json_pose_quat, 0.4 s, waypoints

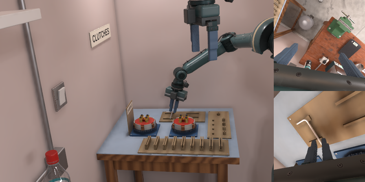R 397 -591 49, 22 -8 -97, -76 62 -22, 14. L 516 213 537, 0 0 -100, 0 100 0, 110. Base. Camera 823 1022 724, -14 -94 -31, -98 18 -9
{"right": {"position": [0.397, -0.591, 0.049], "rotation": [0.082, -0.430, 0.895, -0.085], "gripper": 0.014}, "left": {"position": [0.516, 0.213, 0.537], "rotation": [0.001, 0.000, 1.000, 0.000], "gripper": 0.110}, "base": [0.000, 0.000, 0.000]}

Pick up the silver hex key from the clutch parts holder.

{"right": {"position": [0.397, -0.605, 0.039], "rotation": [0.073, -0.548, 0.827, -0.103]}}
